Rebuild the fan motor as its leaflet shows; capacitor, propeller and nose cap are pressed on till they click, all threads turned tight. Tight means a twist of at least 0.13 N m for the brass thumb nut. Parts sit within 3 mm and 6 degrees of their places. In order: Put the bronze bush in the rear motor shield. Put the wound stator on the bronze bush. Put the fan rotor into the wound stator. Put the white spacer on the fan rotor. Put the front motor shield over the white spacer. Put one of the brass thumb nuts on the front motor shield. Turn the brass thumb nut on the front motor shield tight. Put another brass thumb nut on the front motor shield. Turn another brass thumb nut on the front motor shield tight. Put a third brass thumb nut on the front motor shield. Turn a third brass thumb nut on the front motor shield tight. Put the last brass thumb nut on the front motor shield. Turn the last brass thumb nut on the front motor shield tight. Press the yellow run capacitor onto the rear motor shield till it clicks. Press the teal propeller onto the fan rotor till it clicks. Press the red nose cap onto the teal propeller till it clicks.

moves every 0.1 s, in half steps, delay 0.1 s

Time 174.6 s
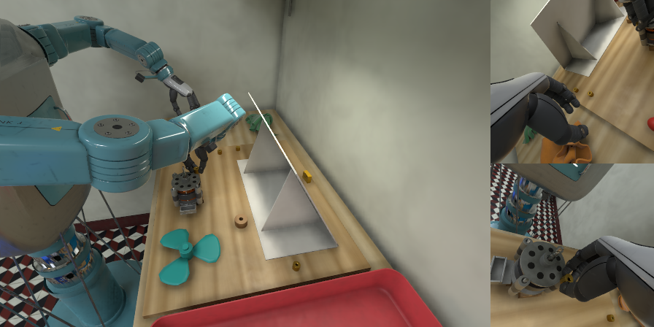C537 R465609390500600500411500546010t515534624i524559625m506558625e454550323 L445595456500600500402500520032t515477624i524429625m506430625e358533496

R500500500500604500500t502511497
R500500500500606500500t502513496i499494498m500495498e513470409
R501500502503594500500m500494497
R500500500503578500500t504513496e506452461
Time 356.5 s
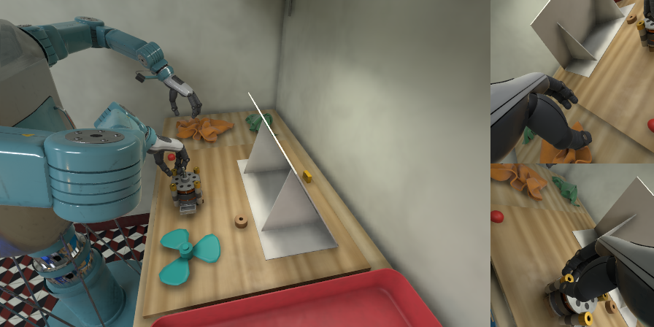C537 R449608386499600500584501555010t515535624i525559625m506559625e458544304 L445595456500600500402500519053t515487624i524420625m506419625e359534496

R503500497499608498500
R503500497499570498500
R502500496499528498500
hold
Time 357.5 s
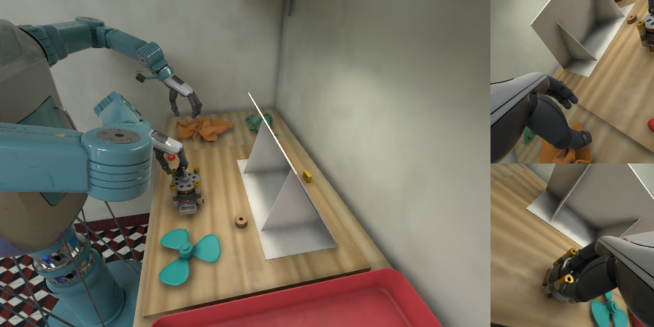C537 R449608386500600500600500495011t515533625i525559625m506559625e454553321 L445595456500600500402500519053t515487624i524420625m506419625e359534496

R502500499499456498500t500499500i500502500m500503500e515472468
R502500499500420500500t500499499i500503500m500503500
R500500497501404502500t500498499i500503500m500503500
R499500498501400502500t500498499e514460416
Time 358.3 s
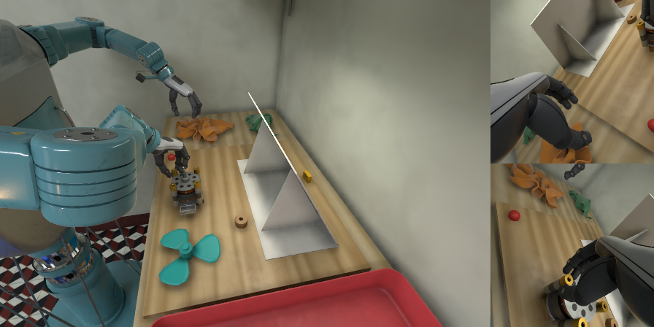C537 R449609386501600499556500583020t515529624i525563625m506564625e458540299 L445595456500600500402500519053t515487624i524420625m506419625e359534496

R500496500501422502500m500501500e499426508
R500496500503444500500e497422527
R501498502503456500500e495438531
R504500502501458502500e499490511
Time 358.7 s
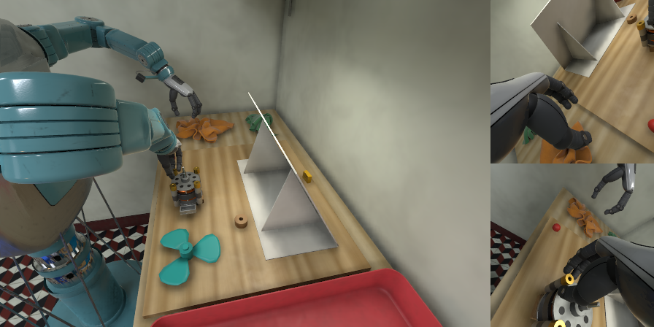C537 R449608386500600499501501600021t515528624i524564625m506564625e458525300 L445595456500600500402500519053t515487624i524420625m506419625e359534496

R503498503500454500500e505554485
R497500500500444500500e505600475
R499500498500434500500e498606486
R500500497500424500500
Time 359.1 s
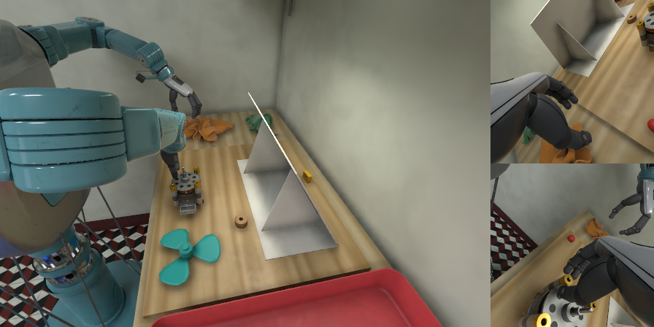C537 R449608386500600500461501592021t515529624i524564625m506565625e459538298 L445595456500600500402500519053t515487624i524420625m506419625e359534496

R500502500500412500500
R501500502500404500500
R498500501500402500500e491514590
R500500500500422500500
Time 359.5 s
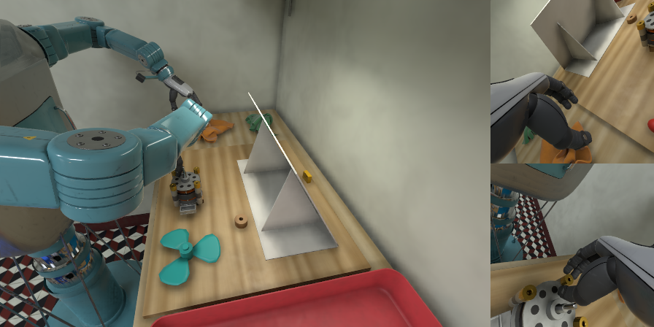C537 R449608386500600500418500557021t515529624i524564625m506565625e458546307 L445595456500600500402500519053t515487624i524420625m506419625e359534496

R500500500499460498500
hold
hold
hold
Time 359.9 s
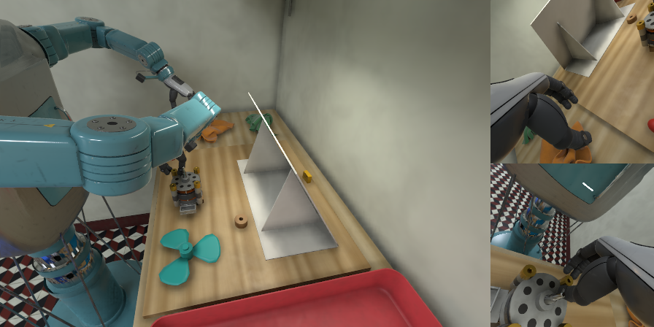C537 R449608386499600500403499525021t515529624i524564625m506565625e456546317 L445595456500600500402500519053t515487624i524420625m506419625e359534496

R501500502500502500500t500504500i500496500m500495500
hold
R500500500500504500500t500504500i500496500m500495500
Rt500504500i500495500m500495500
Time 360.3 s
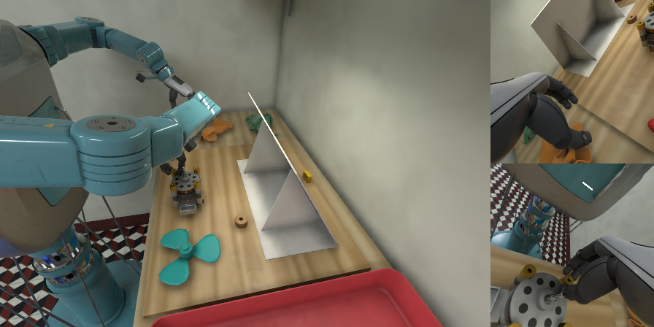C537 R449608386500600500403500526014t515532624i524561625m506561626e456546317 L445595456500600500402500519053t515487624i524420625m506419625e359534496

R500500500500502500500t500499500m500499500
R502500499500502500500i500495500
R502502499500504500500t500503500i500499500m500497499
Rt501509498i499497499m500495498
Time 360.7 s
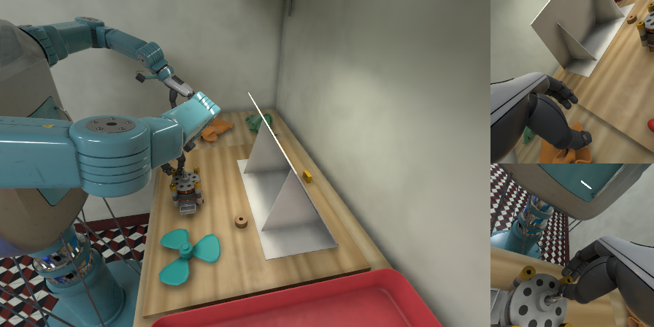C537 R449608386500600500404500528013t515531624i524558626m506560626e456546317 L445595456500600500402500519053t515487624i524420625m506419625e359534496

R502500499500502500500t501513497i499495498m499493497
R500500500500510500500t501513496i499494497m499492497
R500500500499548498500e507492454
R500500500499586498500
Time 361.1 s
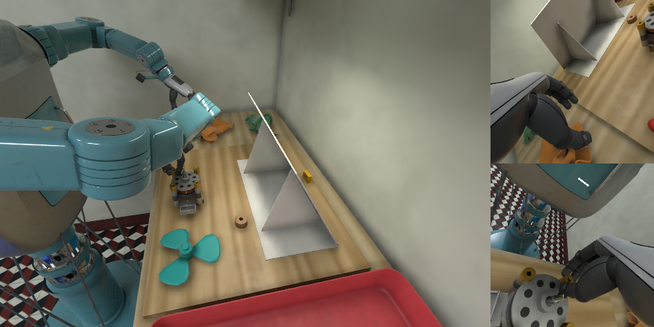C537 R449608386500600500407500536009t515534624i524557625m506558625e457546315 L445595456500600500402500519053t515487624i524420625m506419625e359534496

R502500499500602500500e509476416
R503500500502600499500e506452431
R503500500503584500500
R500500500503566500500e503442482
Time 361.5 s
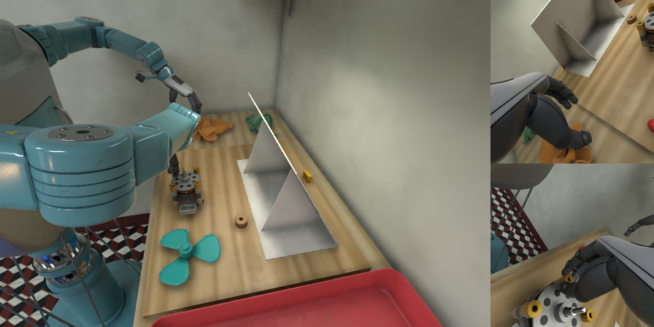C537 R449608386501600499452501588008t515535624i525558625m506558625e458540300 L445595456500600500402500519053t515487624i524420625m506419625e359534496

R500500500501556502500
R503500500500552500500e499440511
R500500500498552501500
R499500498498556501500
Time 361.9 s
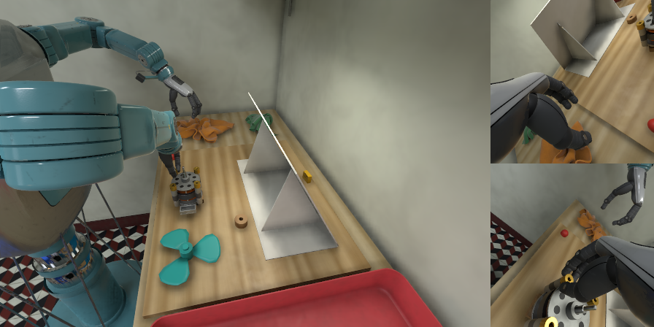C537 R449608386501600500492501600008t515535624i525558625m506558625e459528298 L445595456500600500402500519053t515487624i524420625m506419625e359534496

R500500500501562502500
R502500499502564499500
R502500499500580500500e498556510
R503500500500600500500
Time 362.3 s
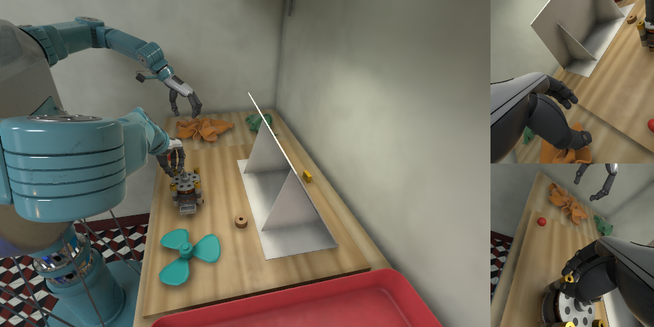C537 R449608386500600500537500593008t515535624i525558625m506558626e459535296 L445595456500600500402500519053t515487624i524420625m506419625e359534496

R503500500500610500500e496552565
R503500500500612500500
R503500500499612498500e484544594
R502500499499608498500
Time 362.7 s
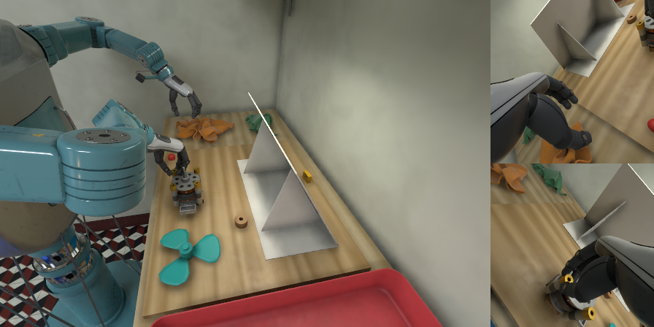C537 R449608386499600500592501538008t515534624i525557625m506557625e457546308 L445595456500600500402500519053t515487624i524420625m506419625e359534496

R500500497499574498500
R500500497499532498500
hold
hold
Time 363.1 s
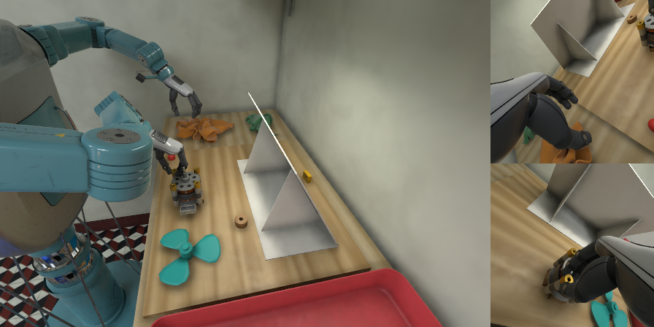C537 R449608386500600501600500495008t515534624i525557625m506557625e454553321 L445595456500600500402500519053t515487624i524420625m506419625e359534496

Rt501510497m500495498
R502500499498496501500t500504499i499498499m500498499
Rt500499500i500501500m500501500
R503500497500490500500t500499500
R502500499500456500500t500499500i500502500m500502500e515474466
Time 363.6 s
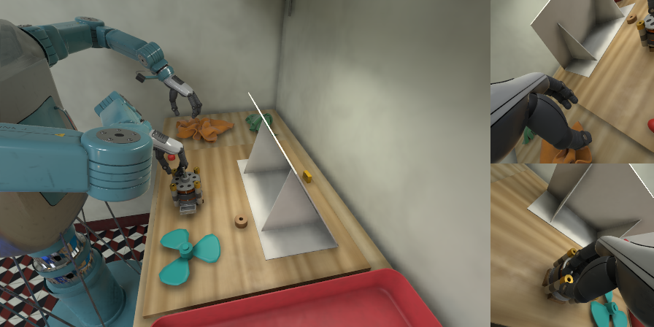C537 R449608386500600500600500496010t515533624i524558625m506558626e454553321 L445595456500600500402500519053t515487624i524420625m506419625e359534496

R502500499500422500500t500498500i500502500m500503500
R502500499500404500500t500497500i500504500m500505500
R499500498500400500500t499497499e514458419
R499500498500400500500m500502500
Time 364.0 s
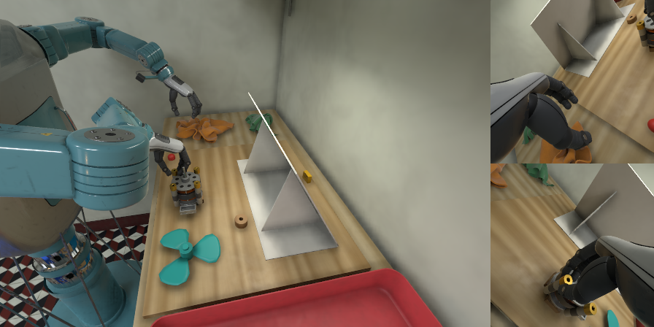C537 R449608386500600500591500542016t515530625i525560625m506561625e457547310 L445595456500600500402500519053t515487624i524420625m506419625e359534496

R499500498501400502500t499500500i500502500m500502500e504452435
R499502498500398503500t500501500
R497500500500402503500
R498498501501424502500i499501500m501501500e499426511
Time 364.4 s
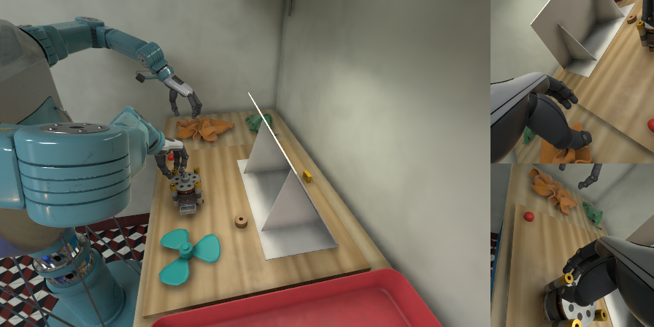C537 R449609386500600499539501592020t515528624i525563625m506564625e459537297 L445595456500600500402500519053t515487624i524420625m506419625e359534496

R500496503504444502500e497424530
R501498502503454500500
R504500502500458500500e499488511
R504498502500454500500e505554485
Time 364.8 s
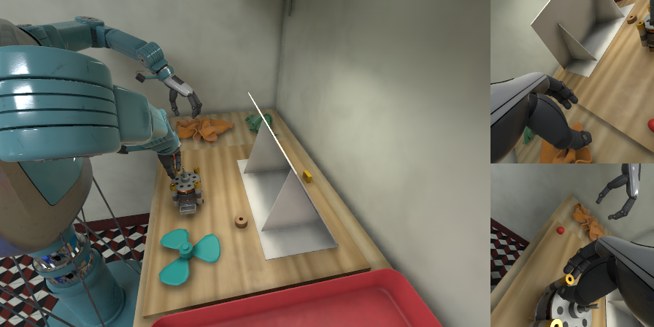C537 R449609386500600500493500600021t515529624i524564625m507564625e458522302 L445595456500600500402500519053t515487624i524420625m506419625e359533496

R500500500500444500500e505600472
R499500498501434502500e498608486
R499500498501424502500
R499502498500412500500
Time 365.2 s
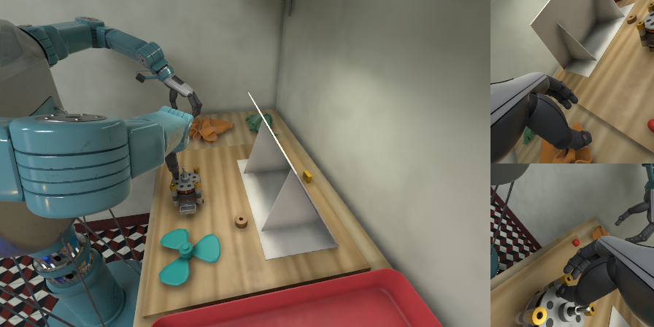C537 R449608386500600500455500589021t515529624i524564625m507564625e459538298 L445595456500600500402500519053t515487624i524420625m506419625e359534496

R500500500499404498500
R500500500500402500500
R500500500500424500500e491502574
R498500501499462498500
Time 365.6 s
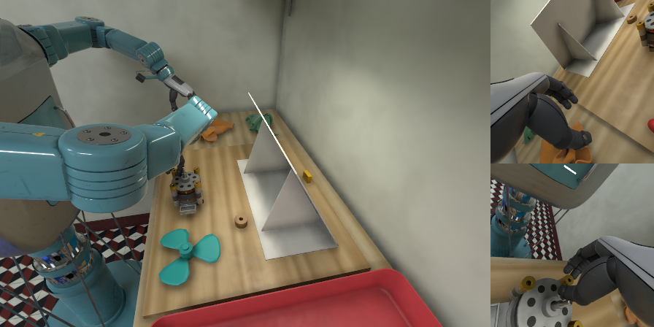C537 R449608386499600500409499541020t515529624i524564625m507564625e457547312 L445595456500600500402500519053t515487624i524420625m506419625e359534496

hold
R502502499499498498500
hold
hold
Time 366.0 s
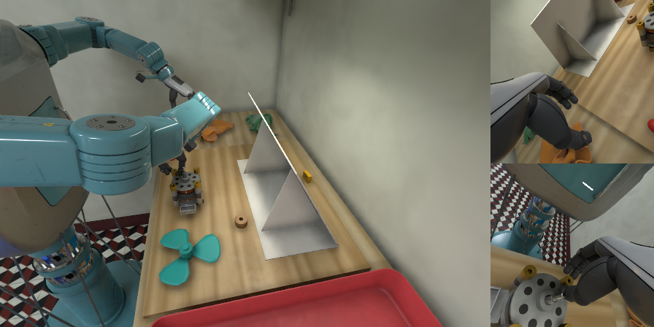C537 R449608386499600500403500525020t515529624i524564625m507564625e456546317 L445595456500600500402500520053t515487624i524420625m506419625e359534496

Rt500504501i500497501m500495500
R500500500502502499500
R500500500502504499500t500504500i500496500m500495500
R500500500500504500500t500503500i500494500m500495500
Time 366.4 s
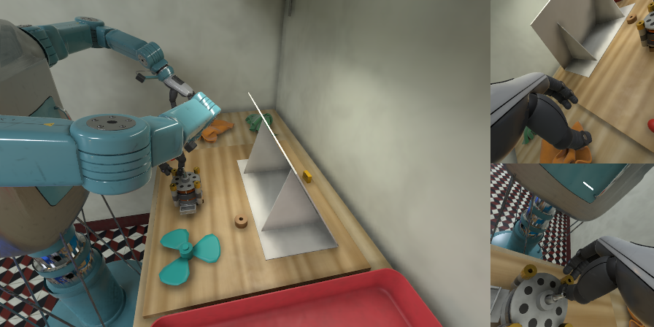C537 R449608386500600500403500525016t515531625i524563626m507561625e456546317 L445595456500600500402500519053t515487624i524420625m506419625e359534496

Rt500501500i500494500m500499500
R500500500500502500500i500495500
R502500499500504500500t500504499i500498499m499497499
Rt501509497i499497498m499495498
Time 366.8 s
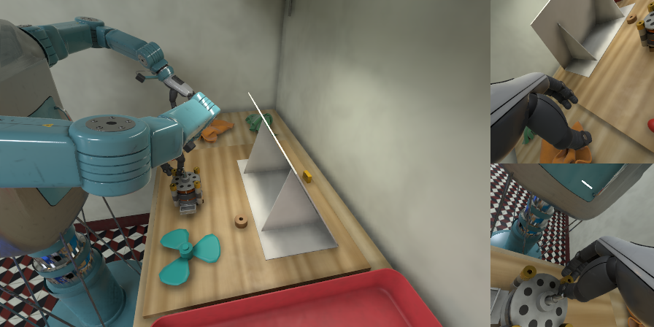C537 R449608386500600500404500527012t515531625i524557626m507560626e456546317 L445595456500600500402500519053t515487624i524420625m506419625e359534496

R501500502500502500500t501512496i499496498m499493497
R501500502500510500500
R500500500500548500500t501510497
R500500500500586500500i499495498e510488417
